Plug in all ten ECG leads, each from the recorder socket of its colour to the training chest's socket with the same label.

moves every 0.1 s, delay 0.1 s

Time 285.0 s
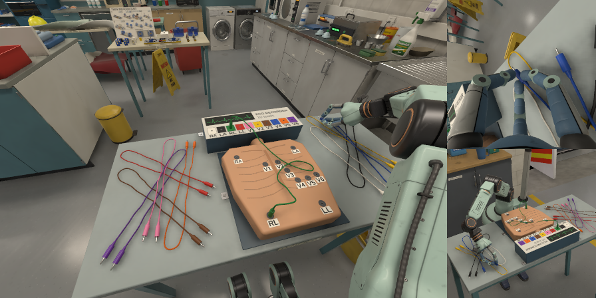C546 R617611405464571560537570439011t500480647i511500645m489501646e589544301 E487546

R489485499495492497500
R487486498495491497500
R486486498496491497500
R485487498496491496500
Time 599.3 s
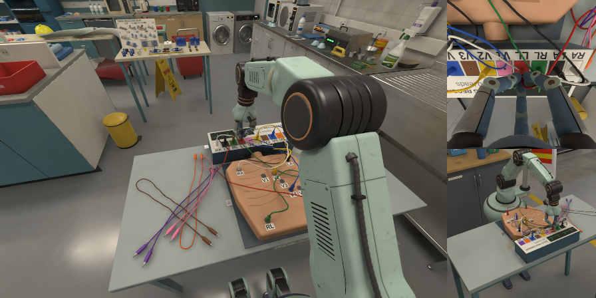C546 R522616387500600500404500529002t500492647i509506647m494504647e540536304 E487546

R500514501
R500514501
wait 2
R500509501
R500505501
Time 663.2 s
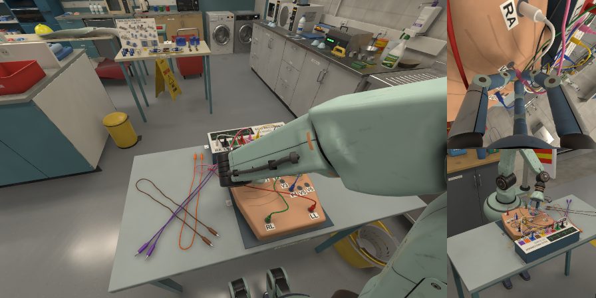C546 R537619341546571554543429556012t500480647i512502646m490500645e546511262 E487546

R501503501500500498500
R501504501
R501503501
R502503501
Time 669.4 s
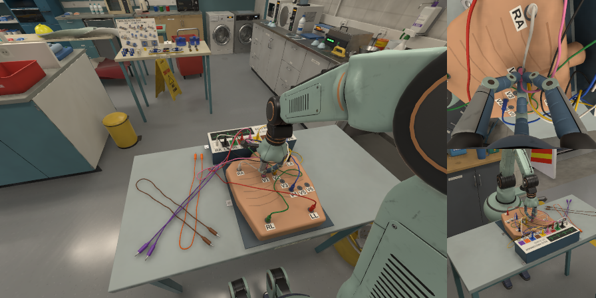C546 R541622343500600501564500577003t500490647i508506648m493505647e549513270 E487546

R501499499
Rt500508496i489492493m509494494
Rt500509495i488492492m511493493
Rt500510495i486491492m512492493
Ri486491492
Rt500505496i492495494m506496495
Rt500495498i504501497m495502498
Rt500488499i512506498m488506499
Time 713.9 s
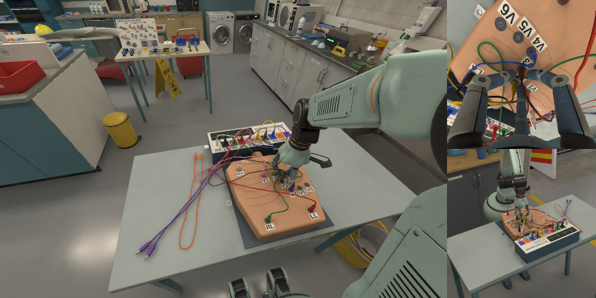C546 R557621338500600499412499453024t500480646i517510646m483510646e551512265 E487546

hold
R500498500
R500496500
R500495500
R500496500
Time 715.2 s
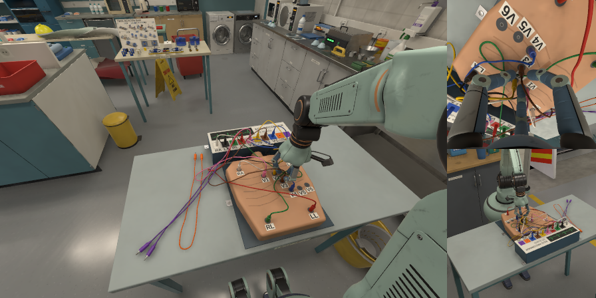C546 R557619337500600499412499453023t500481646i517510646m483510646e551512264 E487546

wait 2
Rt500502499i498498499m503499499
Rt500508497i491494496m510494496
Rt500503499i497498499m504498499
Rt500508497i490494495m510494495
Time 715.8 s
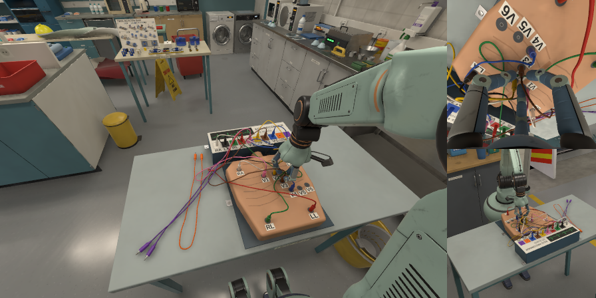C546 R557619337500600499412499453017t500483645i514508645m486508645e551512264 E487546

R500498500t500496502i504502502m496503502
R500496500i505503503m495503503
R500491500
R500483500
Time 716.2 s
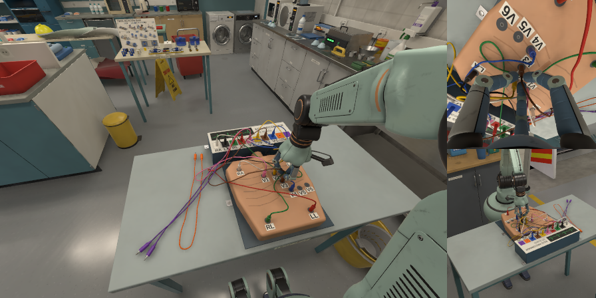C546 R557619337500600500412499453014t500484646i512507645m488507645e551511264 E487546

R500473500
R500465500
R500463500
R500466500
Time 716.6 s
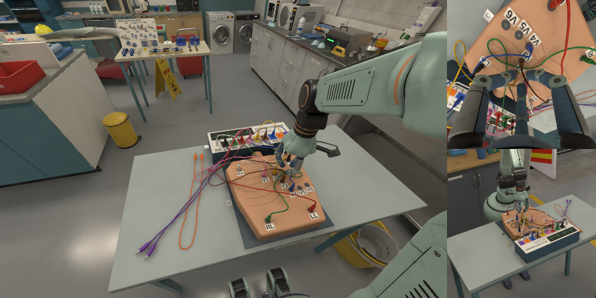C546 R557608337500600500412500453020t500482646i515509646m485509647e551510258 E487546

R500473500
R500481500
R500489501
hold
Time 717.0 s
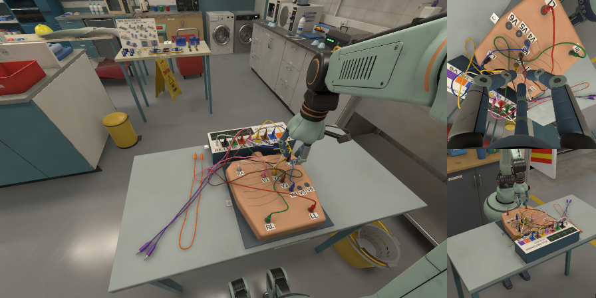C546 R557596337500600500412500453020t500482646i515509646m485509647e550509254 E487546

R500500500
hold
hold
B500499500
B500495500
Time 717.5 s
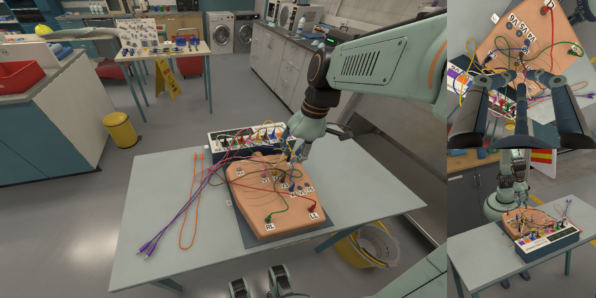C546 R557594337500600499412499453020t500482646i515509646m485509647e550509254 E487546

B499489500
B499483500
B498477500
B498473500
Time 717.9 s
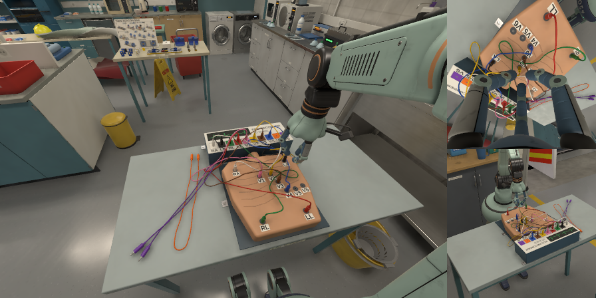C546 R557594337500600499412500453020t500482646i515509646m485509647e549509254 E487546

B498470500
B498466500
B497464500
B497464499
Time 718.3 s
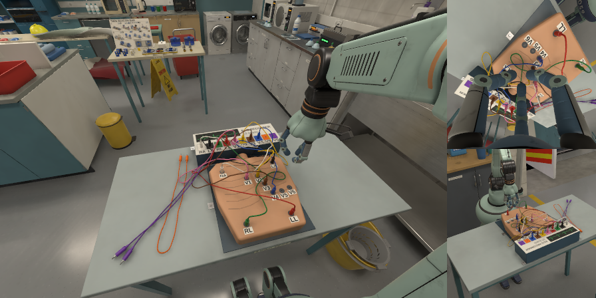C546 R557594337500600499412500453020t500482646i515509646m485509647e549509254 E487546

B497466499
B498466500
B498468500
B498471500
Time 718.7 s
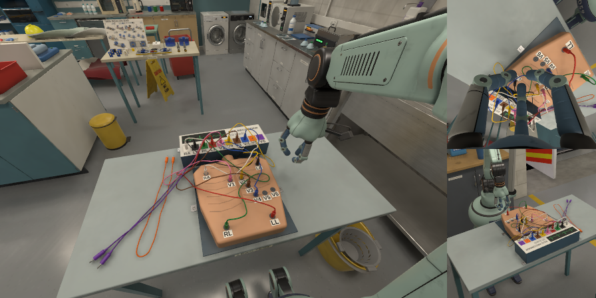C546 R557594337500600499412499453020t500482646i515509646m485509647e549509254 E487546

B498476500
B499482500
B499487500
B499492500
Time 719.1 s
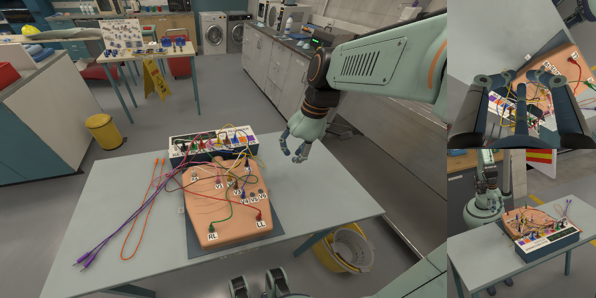C546 R557595337499600499412499453020t500482646i515509646m485509647e549509254 E487546

hold
hold
hold
hold
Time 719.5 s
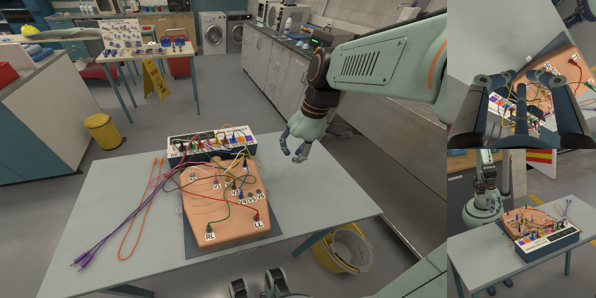C546 R557594337500600499412499453020t500482646i515509646m485509647e551509254 E487546

hold
R493498498500501500500
R484497495500503499500
R478498493501507498500
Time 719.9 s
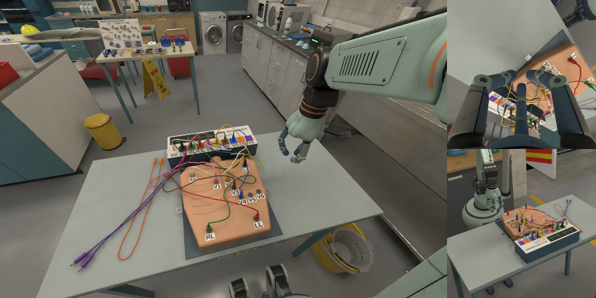C546 R555594337500600499411500454020t500482646i515509646m485509647e550509254 E487546

R475500491501512497500
R472503491501516496500
R469505490501518496500
R468505490501518496500
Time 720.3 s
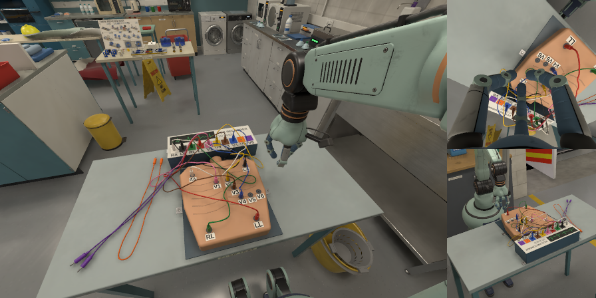C546 R543595333505600501404505472020t500482646i515509646m485509647e551509250 E487546

R468505490501518495500
R467506490500518495500
R468506490500518496500
R469506491500518496500
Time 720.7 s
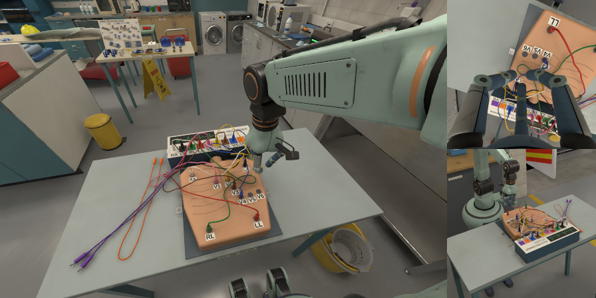C546 R529597329513599500401513499020t500482646i515509646m485509647e552509251 E487546

R469507490499518495500
R468507491499518495500
R468507491498519496500
R469507491498519496500
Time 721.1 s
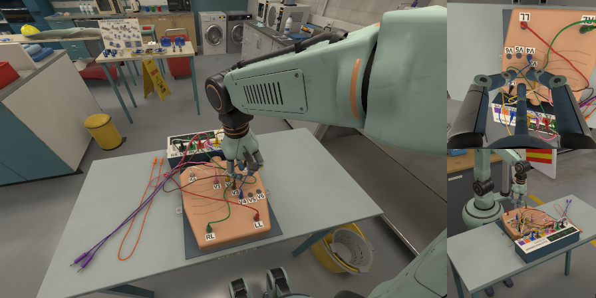C546 R515600324520598495406521526020t500482646i515509646m485509647e549510258 E487546

R469508491498518496500
R469508491498518496500
R468507490497518496500
R468507491497518497500
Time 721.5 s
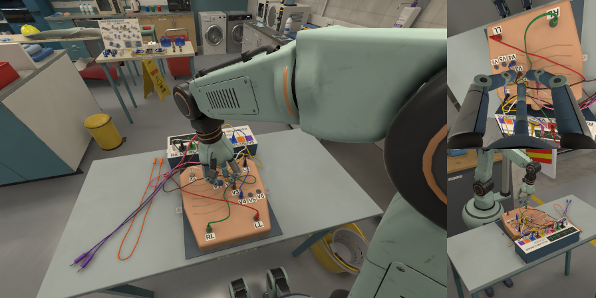C546 R502603320524596486418528550020t500482646i515509646m485509647e541513266 E487546

R468508491497518497500
R469508491496518497500
R469508491496519497500
R469509491496519497500
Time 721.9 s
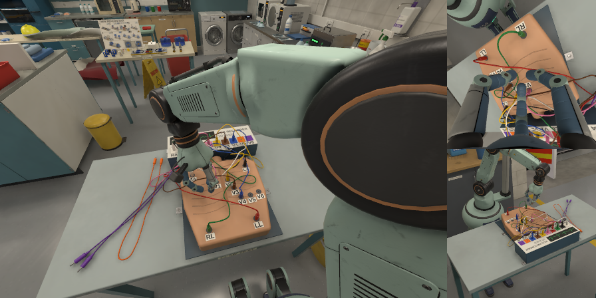C546 R488606316524594475436535568020t500482646i515509646m485509647e533517273 E487546

R469509491496518497500
R469509491495518498500
R470508491495518498500
R470508491496518498500
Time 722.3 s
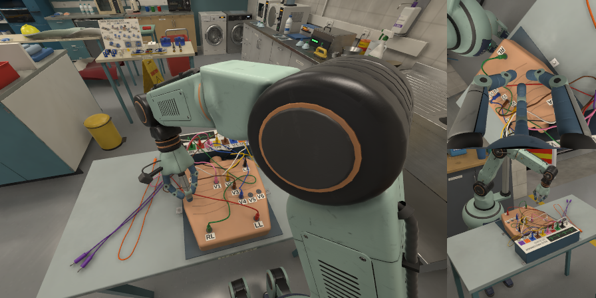C546 R474610311519591463458542581020t500482646i515509646m485509647e524523279 E487546

R470509491495518499500
R470509491495518499500
R470508491495519499500
R470508491495519500500
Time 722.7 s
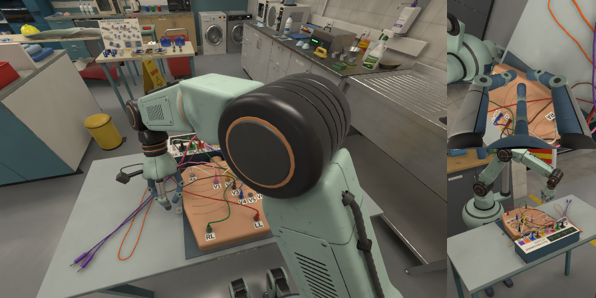C546 R461613307510587453483548586020t500482646i515509646m485509647e517528283 E487546

R470509491495518500500
R470509491495518501500
R470509491495518501500
R471509491495519501500
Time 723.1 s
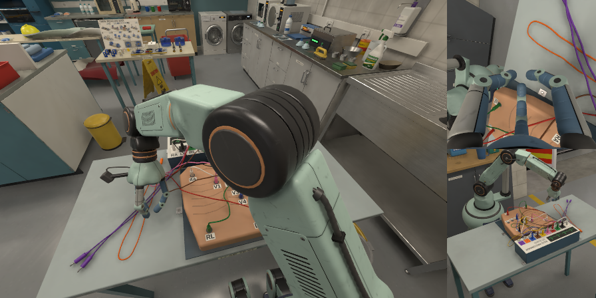C546 R447617303496584445506555583020t500482646i515509646m485509647e513532286 E487546

R471510491495519501500
R471510491496518502500
R471510490496518502500
R471510490495518502500
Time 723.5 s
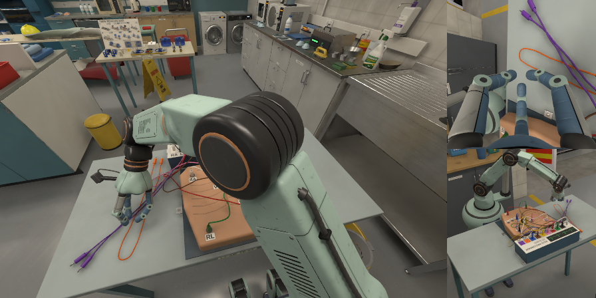C546 R434621299480580443527561575020t500482646i515509646m485509647e509535287 E487546

R470511490495519503500
R471511491496518503500
R472511490497518503500
R475511491497517503500
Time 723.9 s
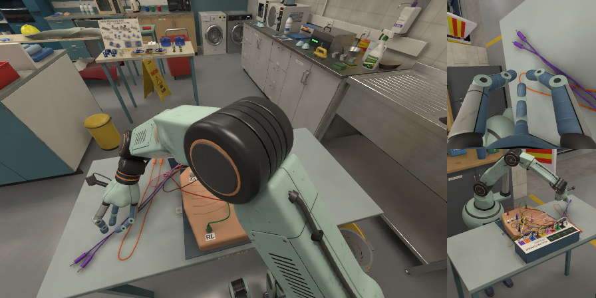C546 R420626294462575445544567560020t500482646i515509646m485509647e507536286 E487546

R478511492497515503500
R483510495499510503500
R488508496500506502500
R493506497
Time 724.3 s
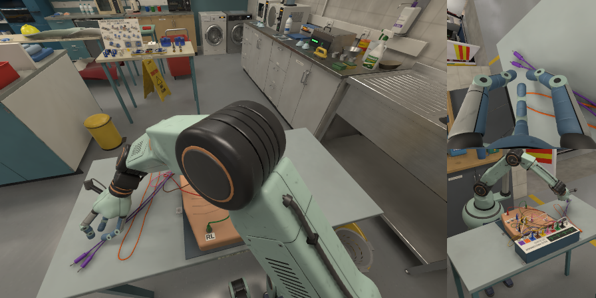C546 R411630292449571451551570549020t500482646i515509646m485509647e505537285 E487546

R496504498
hold
hold
R500500500
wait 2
R494501496
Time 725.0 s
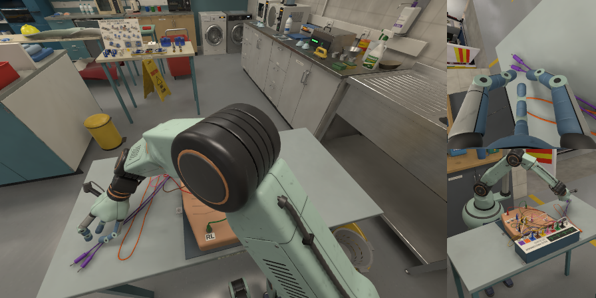C546 R409632291448571452552571548020t500482646i515509646m485509647e503538284 E487546

R487503492499498500500
R482509489499496500500
R481514489500496500500
R488518492500497500500
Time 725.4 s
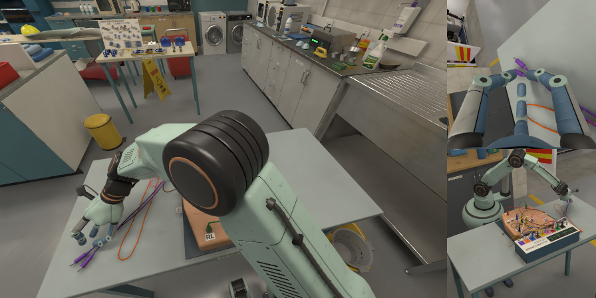C546 R405633288450571450551571549020t500482646i515509646m485509647e499541284 E487546

R495519496500498500500
R499516499
R500512500
R498507498
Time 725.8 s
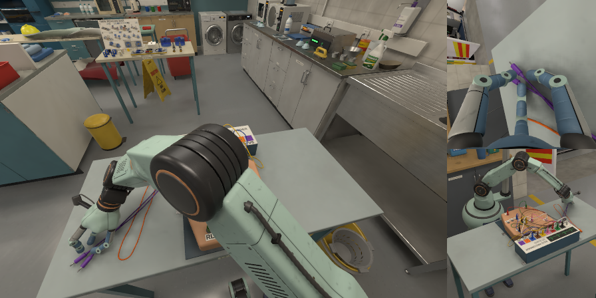C546 R401641285452571448549571551020t500482646i515509646m485509647e494547285 E487546

R496503494
R494503492m499503501
R494502492m498504501
R495502493m497505502
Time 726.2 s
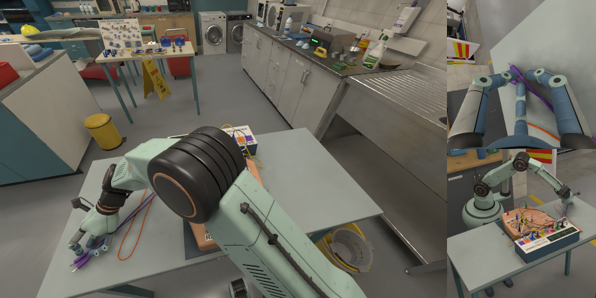C546 R400642284451571449549571551018t500482646i515508646m486506645e493547285 E487546

R495502493i501502501
R494502492m496505503
R494502492m495506503
hold
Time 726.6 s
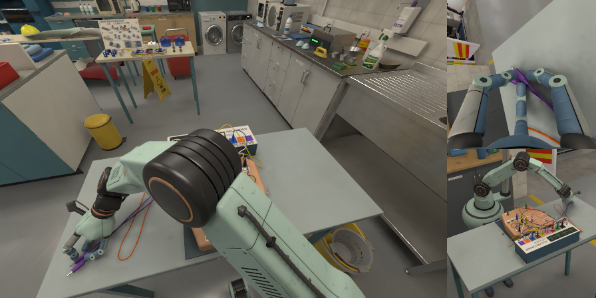C546 R398642281451571449549571551018t500482646i515508646m487507645e492548283 E487546

R498503497i501502501m494506503
Rm494506503
Ri502502501m493507503
Rm493507504
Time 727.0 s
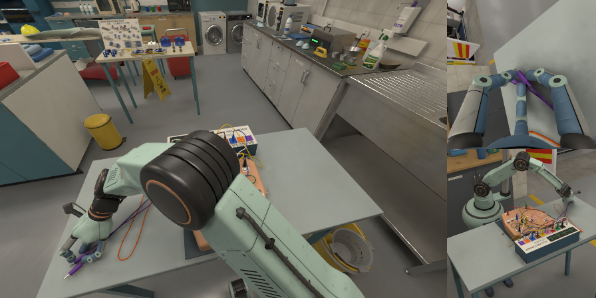C546 R397642280451571449549571551018t500482646i515508646m487507645e492548283 E487546

hold
Ri502503501m492507504
Ri493496499m507496498
Ri491495496m508496497
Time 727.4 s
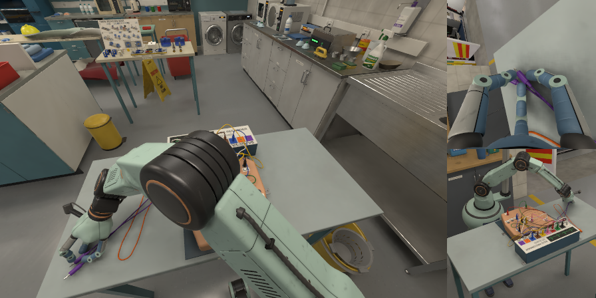C546 R397642280451571449549571551018t500482646i515509646m486508645e492548283 E487546

hold
Ri494498497
Ri495500498m505501499
hold
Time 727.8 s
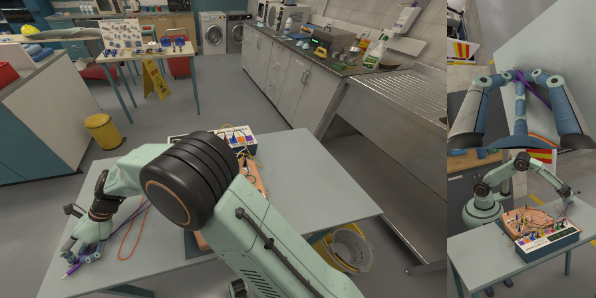C546 R397643280452571449549571551012t500482646i512505645m489503644e492548283 E487546

hold
hold
R500500500
hold
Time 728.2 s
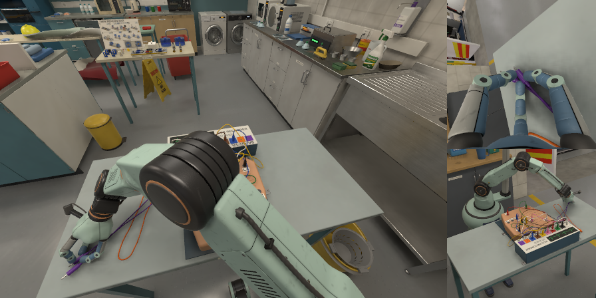C546 R397643280451571449549571551012t500482646i512505645m489503645e492548283 E487546

hold
R500495500
R500491500
hold
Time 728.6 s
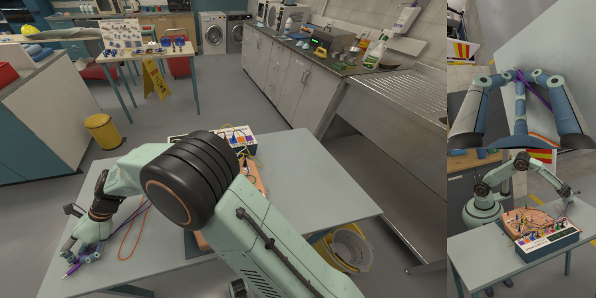C546 R397642280451571449549571551013t500482646i512505645m489504645e492547283 E487546

R500498500m505500498
hold
hold
Ri490496497m512495494
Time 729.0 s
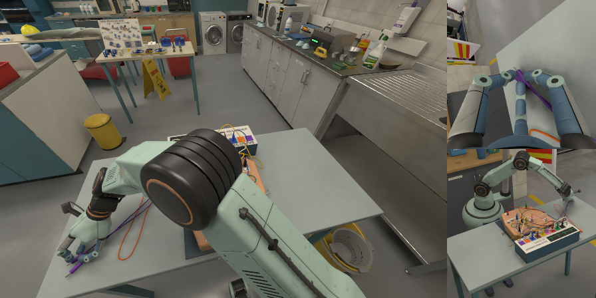C546 R397640280451571449549571551013t500482646i512506645m489504645e493546283 E487546

Ri482491491m518493491
hold
Ri482494491m515498493
Ri483498492m514500494
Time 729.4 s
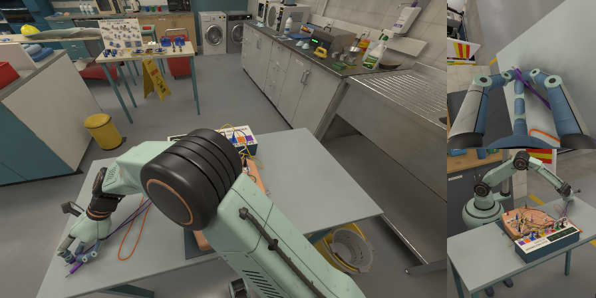C546 R397640280451571449549571551010t500482646i511501646m491499644e493546283 E487546

hold
hold
hold
hold
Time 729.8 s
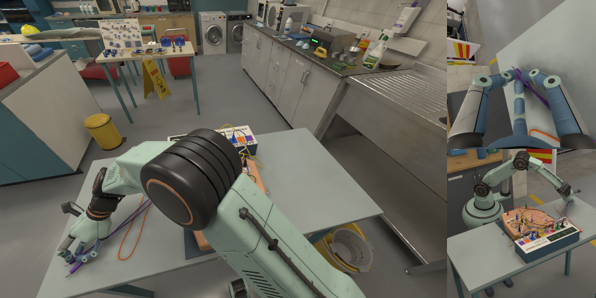C546 R397640280451571449549571551010t500482646i510502646m491500645e493546283 E487546

R501493501500499500500
R502486501501498500500
R507480502503495498500
R512478503505491496500
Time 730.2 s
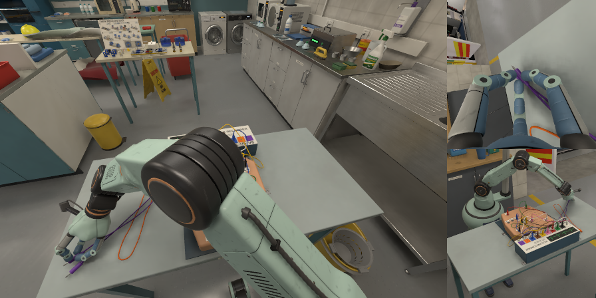C546 R398637280452571448548570552009t500482646i510502646m491500645e494545282 E487546

R520477505506487494500
R526478507508485494500
R530481508509485494500
R531482508509484494500
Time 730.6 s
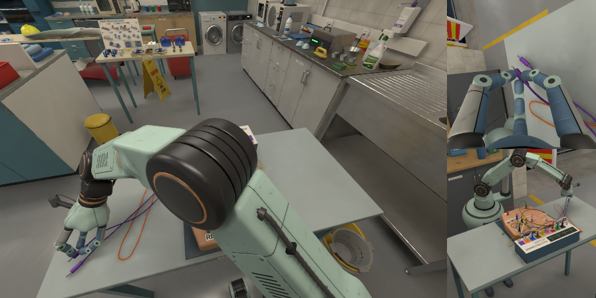C546 R406628282466579449543561566009t500482646i510502646m491500645e497540281 E487546

R532484508510484495500
R532487508510484495500
R534487508510484496500
R534488508510484496500
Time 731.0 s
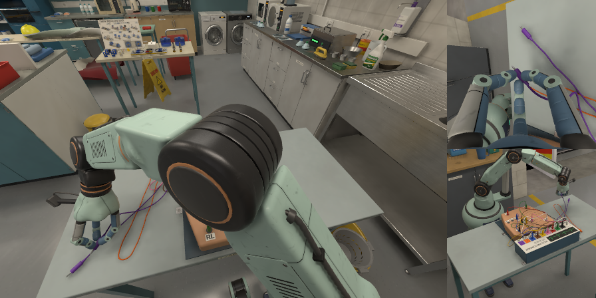C546 R420621286484588455530548583009t500482646i510502646m491500645e503534278 E487546

R534489508511484497500
R534489508511484497500
R535489508511484498500
R535490508511484499500
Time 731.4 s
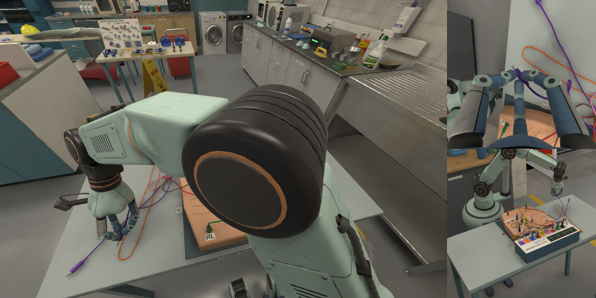C546 R436616290496595468510533594009t500482646i510502646m491500645e511527275 E487546

R535491507511484500500
R535491507511485500500
R535492508511485500500
R535492508511484501500
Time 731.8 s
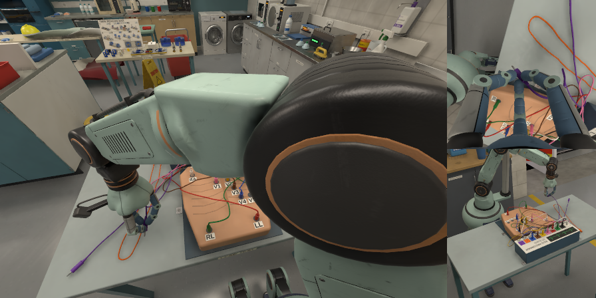C546 R451612294502599484488516598009t500482646i510502646m491500645e523519269 E487546

R535492508510485502500
R536492508510485502500
R536493508510484503500
R536493508510485504500
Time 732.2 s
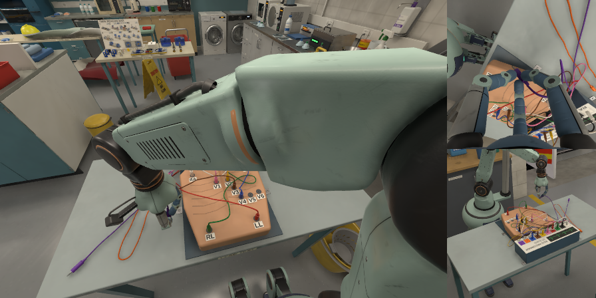C546 R467609298501600500465500594009t500482646i510502646m491500645e538513262 E487546

R537493509510485504500
R536494509510485505500
R536494509510485506500
R536494508509485506500
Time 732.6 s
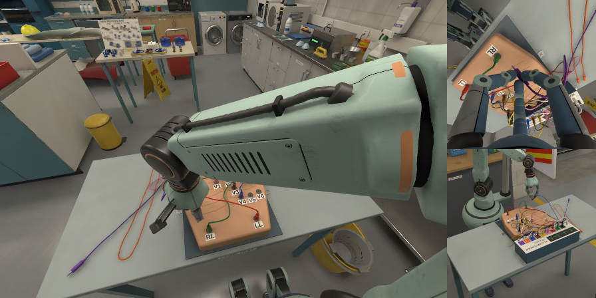C546 R482606303492599514445484582009t500482646i510502646m491500645e555509252 E487546

R535495508508486506500
R534495508507487506500
R529496507506488505500
R525497507505489504500
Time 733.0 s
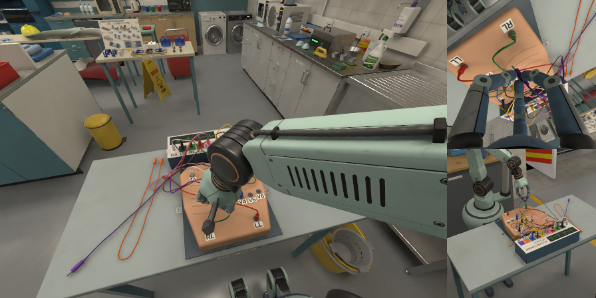C546 R497604306478595523431468566009t500482646i510502646m491500645e568509237 E487546

R522498506505491504500
R520499506504492504500
R519498505504492504500
R518499505503492504500
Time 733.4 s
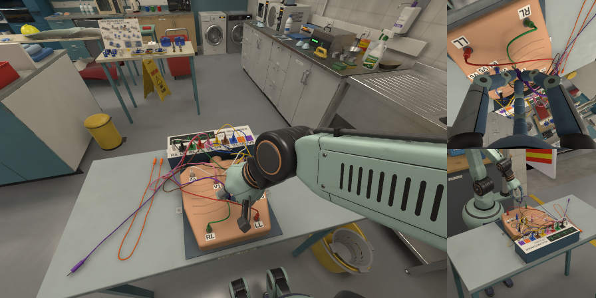C546 R507603309468591525425459553009t500482646i510502646m491500645e567510225 E487546

R518499505503492504500
R519499505503492504500
R519499505503492504500
R520499506503492505500
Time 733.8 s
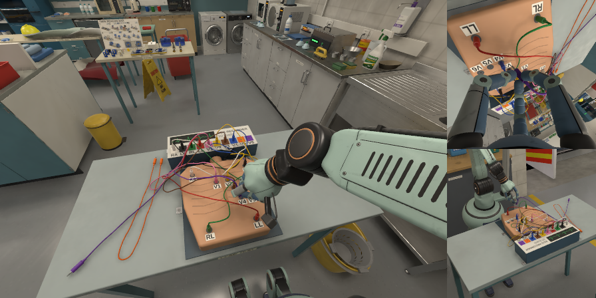C546 R515602311459588525423452542009t500482646i510502646m491500645e559510219 E487546

R523500507503491505500
R525501507504490506500
R528501508504488507500
R531502509503487508500
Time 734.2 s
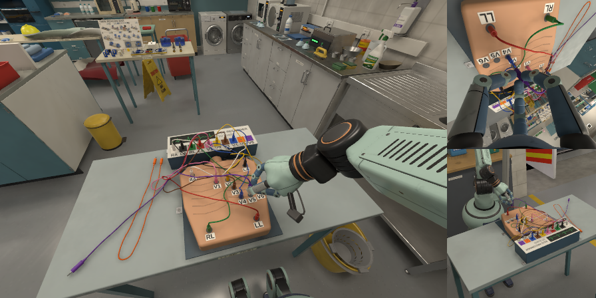C546 R525602314449583523423444529009t500482646i510502646m491500645e547509223 E487546

R534505510503486509500
R535507510503485510500
R532511509503486510500
R525515507502488508500
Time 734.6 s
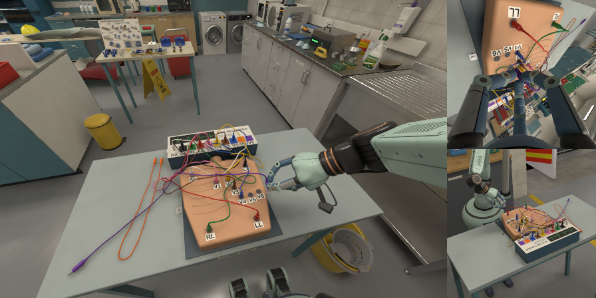C546 R539603317434573514427432510009t500482646i509502645m490500645e546509246 E487546

R515515504501492505500
R508514502500495503500
R503511501
R501507501
